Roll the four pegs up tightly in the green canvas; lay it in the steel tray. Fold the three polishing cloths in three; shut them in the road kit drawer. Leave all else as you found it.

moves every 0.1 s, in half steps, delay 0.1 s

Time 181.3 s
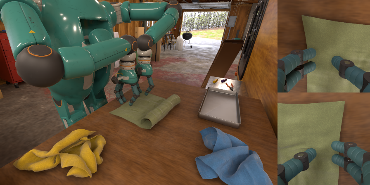C524 R489574394500600500415500552023t500480646i512520647m488520646e445522333 L506575423500600500586500448023t500521646i512480647m488480647e544481476

R495520503 L497518502
R495518503 L498518501
R497512502 L498512501
hold
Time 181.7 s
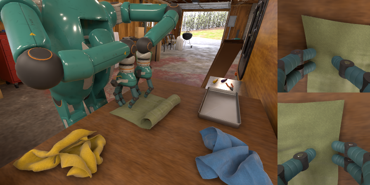C524 R488577394500600500415500552024t500479646i512520647m488520646e444524334 L505579423500600500586500448023t500521646i512480647m488480647e543484476

L499500498
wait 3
L500502500
R500502500 L500504500
R500504500 L500504500
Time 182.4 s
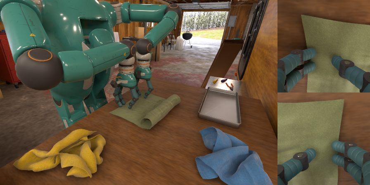C524 R488578394500600500415500552024t500479646i512520647m488520646e444524334 L505579423500600500586500448023t500521646i512480646m488480647e543484475

R500506500 L500506500
R500506500
R500506500 Li500499501m500499501
L500504500
Lt500501500
R500506500t500501500i500499500 L502504499t500498499i500501500m500501500
R502506499t500509497i500493498m500494498 L503504498t500491497i500505498m500505498
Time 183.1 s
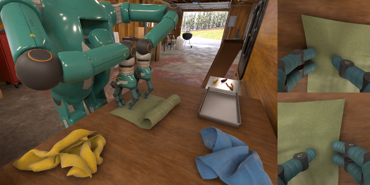C524 R488578394500600500415500552024t500479645i512520646m488520646e444525334 L505579423500600500586500448023t500521646i512481646m488481646e543484475

R503504498t500517493i500487496m500488496 L505504497t500485495i500510497m500510497
R505504497t500520492i500485495m500485495 L507504496t500481492i500515495m500515495
R505502497i500488496m500488496 Lt500485494i500513496m500513496
R503500498t500508497i500492498m500492498 L503500498t500508505i500495503m500495503
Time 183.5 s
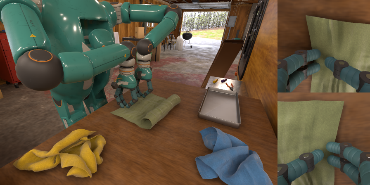C524 R489579394500600500415500552000t500494640i512509643m488510643e444525334 L506580423500600500586500448000t500507641i512490644m488490644e543485475

R498500501t500506499i500493499m500493499 L498500501t500508505i500495503m500495503
Rt500506498i500493498 Lt500498500i500502500m500502500
Rt500507498i500493498m500493498 Lt500485493i500511496m500511496
Rt500508497i500492497m500492497 Li500511496m500512496
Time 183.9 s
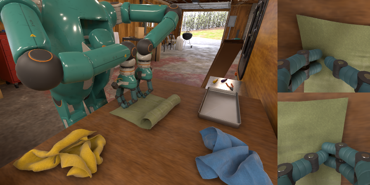C524 R489579394500600500415500552000t500498639i512505643m488505643e444525334 L506580422500600500586500448001t500508643i512490645m488490645e543485475

Ri500492497m500492497 Lt500490495i500509496m500509496
R500498500t500495505i500502503m500502503 L500498500t500505505i500498503m500498503
R498492501t500495505i500501503m500502503 L500494500m500498503
R498492501t500483504i500514502m500513502 L498492501t500517504i500487503m500487503
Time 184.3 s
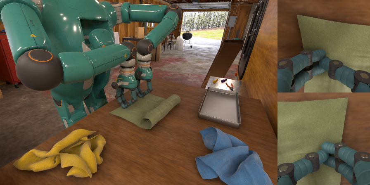C524 R489579394500600500415500552000t500498641i512505644m488505644e444525334 L506580423500600500586500448000t500503641i512495644m488495644e543485475

R498496501t500482502i500515501m500514501 L498494501t500517502i500486501m500486501
Ri500512500
R500498500
Rt500498500
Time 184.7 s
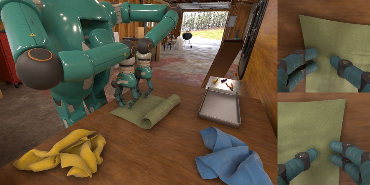C524 R488578394500600500415500552021t500480646i512518647m488518647e444524334 L506579423500600500586500448021t500520646i512482647m488482647e543484476

hold
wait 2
L498500501
hold
hold
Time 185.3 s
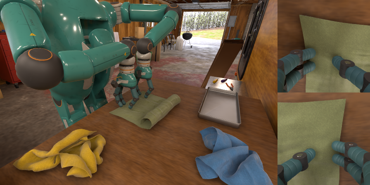C524 R488578394500600500415500552025t500478646i512520646m488520647e444524334 L506579423500600500586500448025t500522646i512480647m488480647e543484476

R498500501
R498502501 L500502500
R500506500 L500506500
R500506500 L500506500
R500504500
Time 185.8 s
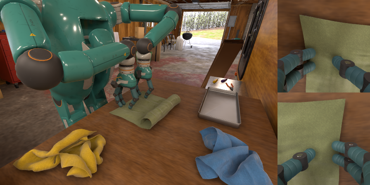C524 R488578394500600500415500552025t500478646i512520646m488520647e444524334 L505579423500600500586500448025t500522646i512480647m488480647e543484476

L500502500
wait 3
R500504500 L500504500
Lm500499500
hold
Lt500500499
L500504500
R500506500
Li500499501m500499501
R500504500 L500506500
Ri500501501 Lt500497500i500502500m500502500
Lt500494499i500504499m500504499
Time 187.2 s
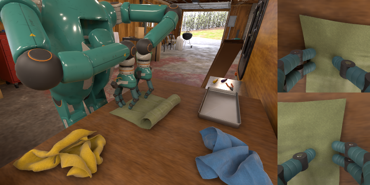C524 R488578394500600500415500552025t500479645i512520646m488521646e444524334 L505579423500600500586500448025t500522645i512480646m488480646e543485475

Lt500493498i500505499m500505499
L502504499t500496499
Lt500499500i500501500m500501500
Lt500501501i500500501
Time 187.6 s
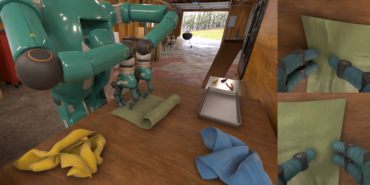C524 R488578394500600500415500552025t500479645i512520647m488521646e444524334 L505580423500600500585500448015t500516644i512484645m488484645e543485475

Lt500506502i500494502m500494502
Lm500493502
Rt500503500i500498500m500497500 Lt500502501i500496502m500496502
Rt500507498i500494499m500494499 L500506500t500496499i500501500m500501500
Rt500515494i500488496m500488496 Lt500492498i500505499m500505499
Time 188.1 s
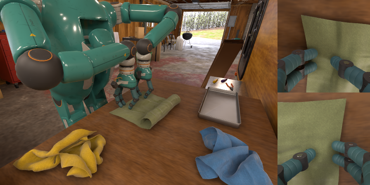C524 R488578394500600500415500552025t500479645i512520647m488520646e444524334 L505579423500600500586500448020t500519645i512483646m488482646e543485475

Rt500519492i500484495m500485495 Lt500488496i500508498m500508498
R500504500t500512496i500490497m500491497 L501504502t500492497
Rt500489505i500508503m500508503 Lt500497500i500503500m500503500
R500504500 L500502500t500510504i500493503m500493503
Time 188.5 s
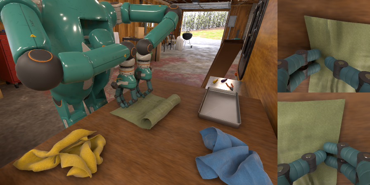C524 R488579394500600500415500552000t500496639i512506643m488507642e444525334 L505580423500600500586500448003t500508642i512489644m488489644e543485475

R500500500 L500500500i500490503m500491503
Rt500492503i500508503m500507503 Li500490503m500490503
Rt500493502i500507502m500506502 Lt500505501i500491502m500492502
Rt500493502i500507502m500506502 Lt500504501i500493502m500493502
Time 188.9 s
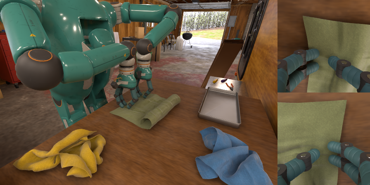C524 R488579394500600500415500552012t500485644i512514645m488514645e444524334 L506579423500600500586500448013t500515645i512485646m488485646e543485476

Rt500493502m500506502 Lt500504500i500494502m500494502
Ri500506502m500506502 Li500494502
Ri500506502 Lt500502500i500495502
Rt500494502i500506502m500506502 Lt500499500
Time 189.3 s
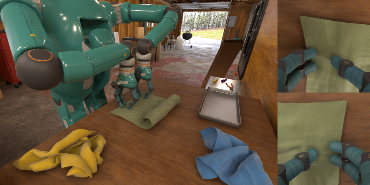C524 R488579394500600500415500552017t500482645i512517646m488516646e444524334 L506579423500600500586500448022t500520645i512481646m488482647e543485476

Rt500499502i500501502m500501502
Rt500503501i500497501m500497501 Lt500498500
Rt500504500i500496500m500496500 Li500496502
Rt500506500i500494500m500494500 Li500497502m500497501
Rt500506500i500494500m500494500
R499504498t500505500i500495500m500495500
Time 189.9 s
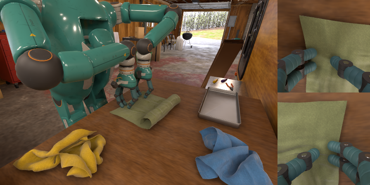C524 R488578394500600500415500552010t500485646i512513647m488513647e444524334 L506579423500600500586500448020t500519645i512481647m488481647e543485476

Ri500494500m500494500
R498506501t500500499i500494500m500494500 Lm500498501
Ri500494500m500494500 L498504501i500497501
Ri500494500m500494500 Lm500499501
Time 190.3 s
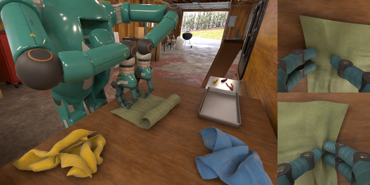C524 R488578394500600500415500552001t500488646i512507647m488506647e444524334 L505579423500600500586500448020t500519645i512482647m488481647e543485476

Rt500504499i500497499m500497499
Rt500516493i500490494m500490494 L501506502i500498501
Rt500526486i500483489m500482489 Lm500499500
Rt500528484i500480488m500480488
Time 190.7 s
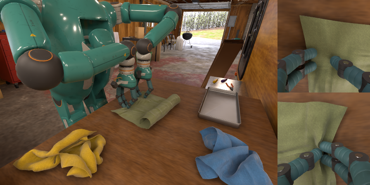C524 R488578394500600500415500552000t500489645i512502646m488502646e444524334 L505579423500600500586500448020t500519645i512482647m488481647e543485476

R499504498t500527484
R499506498
Lm500500501
hold
Lm500501500
R497508499 Li500499500
hold
R497506499
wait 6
Li500499501
hold
R499508498
hold
R497506499
hold
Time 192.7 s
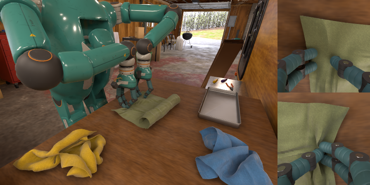C524 R488579394501600500415501552000t500492644i512501645m488501646e444525334 L505579423500600500586500448019t500519645i512482647m488482647e543485476

L502506499
Lm500500499
hold
hold
Li500500501
Lm500500501
hold
R499508498
hold
R497506499 L501504502
hold
L502506499
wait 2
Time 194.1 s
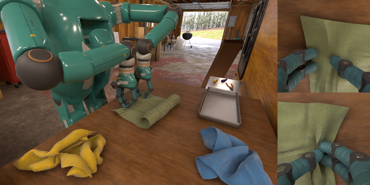C524 R488579394501600500415501552000t500492644i512501645m488501646e444525334 L505579423500600500586500448019t500519645i512483647m488483647e543485475

hold
hold
Lm500499500
R499508498
hold
hold
R499506498
Li500499500
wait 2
L501504502
L500500500t500505500i500495500m500494500
Li500494500m500493500
Li500494500
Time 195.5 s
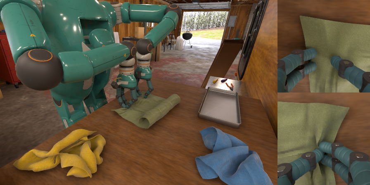C524 R489579394501600500415500552000t500492644i512501645m488501646e444525334 L505579423500600500586500448024t500521645i512480646m488480646e543485476

L501500502m500499500
L501498502i500499500
Lt500498500i500501500
L502500499t500494498i500504499m500503499
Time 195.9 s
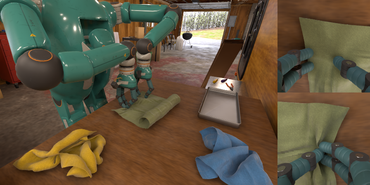C524 R489579394501600500415500552000t500492644i512501645m488501646e444524334 L505579423500600500586500448029t500523645i512476646m488477646e544485476

R497506499 L502504499t500491497i500507498m500506498
L500506500t500502501i500501501m500500501
Lt500505502m500498501
L500502500i500497501
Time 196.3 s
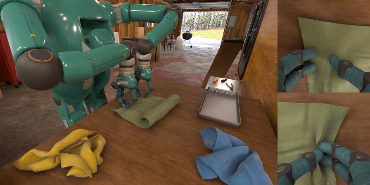C524 R489579394501600500415501552000t500492644i512501645m488501646e444524334 L506579423500600500586500448020t500517644i512481645m488481645e543485476

Li500497501
Li500497501m500498501
Li500497501m500497501
L500504500t500502500i500496501
hold
L498506501t500502500i500496501m500497501
Li500496501
hold
L498504501t500496500i500503501m500503501
Lm500504500
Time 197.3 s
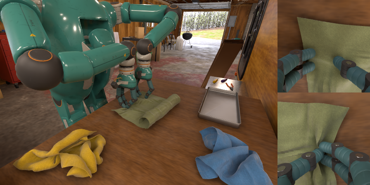C524 R488579394501600500415501552000t500492644i512501645m488501646e444524334 L506579423500600500585500448027t500523645i512479646m488479646e543485476

Lt500495500i500504500m500504500
Lt500495500i500505500m500505500
Lt500495500
Lt500495500i500504500m500504500
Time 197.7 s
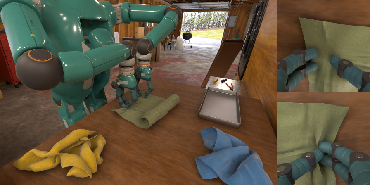C524 R488579394501600500415501552000t500492644i512501645m488501646e444525334 L505579423500600500586500448016t500518645i512484646m488484646e543485476

Lt500495500i500504500m500504500
L500506500t500495500i500504500m500504500
Lt500495500i500504500m500504500
Lt500495500i500504500m500504500
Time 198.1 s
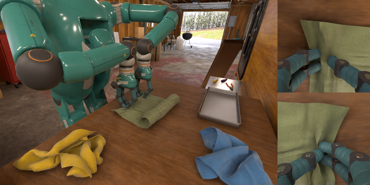C524 R488579394501600500415501552000t500492644i512501645m488501646e444524334 L506579423500600500586499448007t500513646i512489646m488489646e543485476

Lt500495500i500504501m500504501
Lt500500499i500504500m500504500
L498506504t500501499i500505500m500505500
L499504503i500506500m500506500
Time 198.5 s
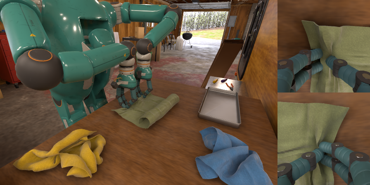C524 R488579394501600500415501552000t500492644i512501645m488501646e444524334 L506579423501600500586499448003t500511646i512491647m488492647e543485476

L501504502m500505500
Li500505500m500505500
Lt500495498i500503498m500504498
L502506499t500484493i500511494m500511494
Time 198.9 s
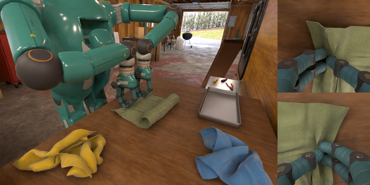C524 R488579394501600500415501552000t500492644i512501645m488501646e444525334 L505579423500600500585500448000t500513645i512497647m488498647e544485476

Lt500474486i500518489m500518489
Lt500472484i500520489m500520488
hold
hold
L499506503
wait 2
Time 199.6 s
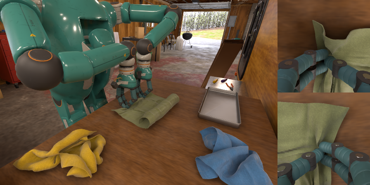C524 R488579394501600500415501552000t500492644i512501645m488501646e444524334 L506580423500600500585499448000t500510645i512499645m488499646e543485476

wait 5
R501494497 L500494500
R504482495499500503500 L502482499501502502500
R509468492 L508466495
R515458491 L515458493m500520488
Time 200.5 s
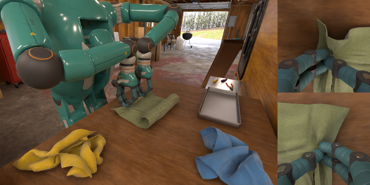C524 R489577394500600500415500552000t500492644i512501645m488501646e444524334 L506578423500600500585500448000t500509644i512499645m488499646e544484476

R517456489 L517456489
R520458487 L520456487
R522458486 L522458486
R524460485 L522460486
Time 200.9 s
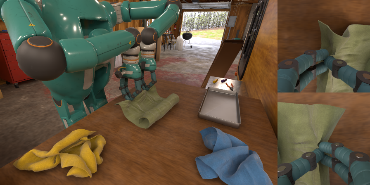C524 R493566391500600500415500552000t500492644i512501645m488501646e447518333 L510567420500600500585500447000t500509644i512499645m488499646e544477478

R524464482e512464493 L525464484
R528466480e514452492 L531466481
R534470479e513458494 L532470480
R536474478 L534472479
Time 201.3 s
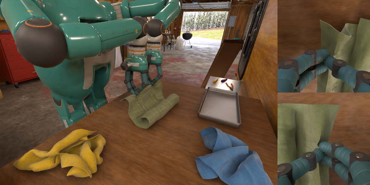C524 R499558387500600500415500552000t500492644i512501645m488501646e450510331 L516559416500600500585500447000t500509644i512499645m488499646e543473480

R536480478 L536478478
R537482477 L539480476
R539486476 L539486476e497492488
R541490475 L541490475
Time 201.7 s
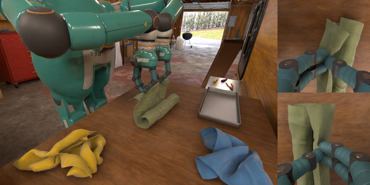C524 R506554383499600500415499552000t500492644i512501645m488501646e453505332 L523554412500600500585500447000t500509644i512499645m488499646e543471479

R541496475 L541496475
R542500474 L542498474
R541504475 L541504475
R541508475 L541510475
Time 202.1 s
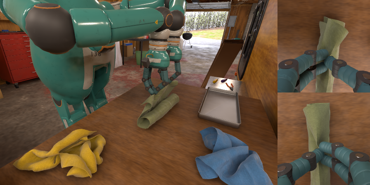C524 R516552377499600500415499552000t500492644i512501645m488501646e455503333 L533553406499600500585500447000t500509644i512499645m488499646e542471476

R539518476 L539518476
R535526476 L536524478
R531530478 L532530480
R529536482 L529536482
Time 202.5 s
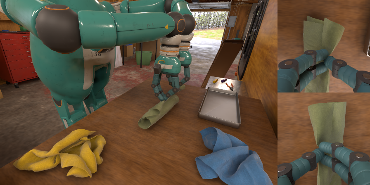C524 R523556372499600500415499552000t500492644i512501645m488501646e458503336 L541556401499600500585501447000t500509644i512499645m488499646e542475472

R524540485 L525540487
R520542487 L520542487
R515542491 L515542491
R510538494 L512538493
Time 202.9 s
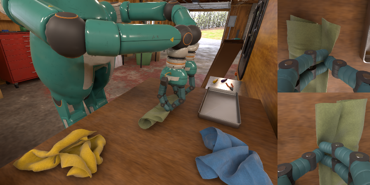C524 R529564369499600500415499552000t500492644i512501645m488501646e460506339 L546565397499600500585501447000t500509644i512499645m488499646e541481467

R505524497 L505524497
hold
hold
hold
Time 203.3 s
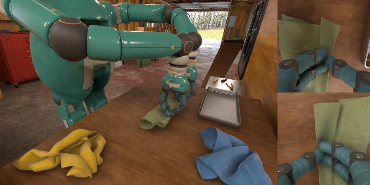C524 R531569368499600500415500552000t500492644i512501645m488501646e461508341 L547570396500600500585500447000t500509644i512499645m488499646e541485466

hold
R502504499 L503504498
R505508497 L505510497
R505512497 L505514497
R505514497 L506514499
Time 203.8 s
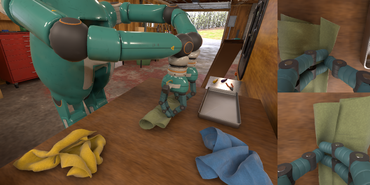C524 R531570367499600500415499552000t500492644i512501645m488501646e461509341 L548571396500600500585500447000t500509644i512499645m488499646e541486465

R505516497 L505514497
R503516498 L503514498
R503514498 L503514498
R502510499 L502512499
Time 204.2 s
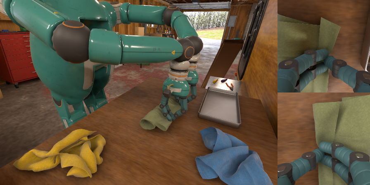C524 R532573367499600500415499552000t500492644i512501645m488501646e462510343 L549574396500600500585500447000t500509644i512499645m488499646e540488464

R500506500
R500502500
hold
hold
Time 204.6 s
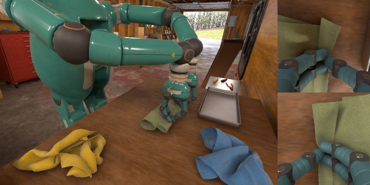C524 R532575367499600500415499552000t500492644i512501645m488501646e462511343 L549576396500600500585500447000t500509644i512499645m488499646e540489464

R503500498t500523486i500483490m500483490 L504502500500498500500t500477486i500517490m500518490
R508500497t500513493i500493495m500493495 L508504497t500486493i500506495m500507495
R510498496t500495500i500510500m500510500 L510502496t500503499i500489500m500489500
R508498495t500490501i500515501m500515501 L508500495t500509501i500484501m500484501
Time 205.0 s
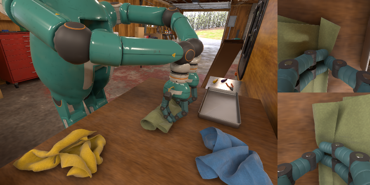C524 R533575366499600500415499552000t500492644i512502645m488502645e462510344 L550576395500600500585500448000t500509644i512499645m488499646e540489463

R508498495499500498500t500488502i500516502m500516502 L508498495t500511502i500484502m500484502
R510498494t500494501i500508501m500508501 L508498495t500506502i500492502m500492501
R510490494t500495500i500505500m500505500 L508488495t500504500i500495500m500495500
R507478496t500496500i500504500m500504500 L508476495499498498500t500504500i500496500m500496500
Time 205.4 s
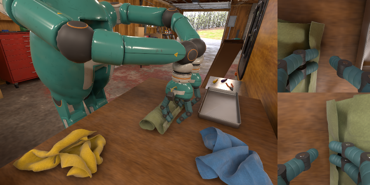C524 R535574365500600500415500552017t500482645i512517647m488517647e463510345 L552576394500600500585500448018t500518645i512483647m488483647e539490462

R497460502495500492500t500493500i500507500m500507500 L498460501495498492500t500507500i500494500m500493500
R483448511489500483500t500496500i500505500m500505500 L483450511492500484500t500504500i500496500m500496500
R469454519488500481500t500490500i500511500m500511500 L468452517490500480500t500510500i500490500m500490500
R461468524488500481500 L461466524488500481500i500491500m500491500
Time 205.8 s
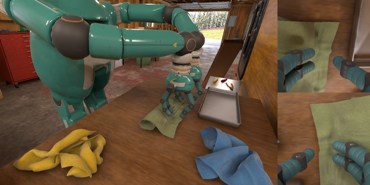C524 R535566366506600496415508552029t500476645i512522646m488522646e461507340 L552568395506600497586493449029t500523645i512478647m488478647e541483466

R454480528488500481500e466494464 L454480528488500481500t500507500e506456536
R452486530488500481500t500497500 L452486530488500481500i500497500m500497500
R452496530488498481500t500495500i500505500m500505500 L452496530488500481500t500505500i500495500m500495500
R456506527489498483500i500504500 L458506526489500483500
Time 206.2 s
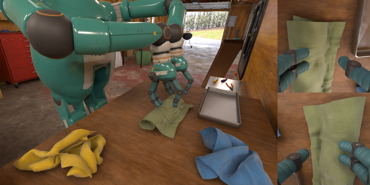C524 R527561370519597488417523551045t500469645i512531646m488531647e454505333 L544562399519597489584478450045t500531645i512470647m488470647e542474474

R473506517494500490500 L473506514494500490500
L492502505498500497500
hold
hold
